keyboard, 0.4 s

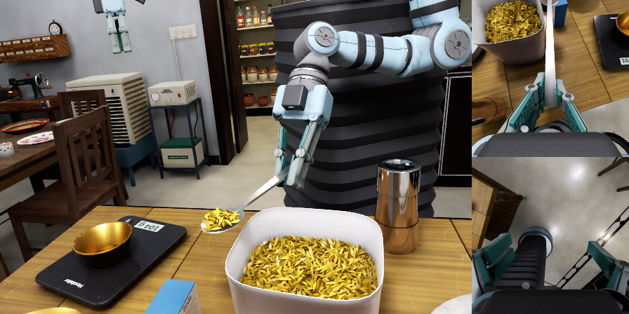R -303 34 983, 0 100 0, -26 0 97, 120. L 57 231 515, -32 80 -51, -85 0 53, 16. Camera 341, -4 35 94, 99 11 0

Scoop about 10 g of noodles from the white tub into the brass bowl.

L> a39 f18 w17 k1 e10 l1 x16
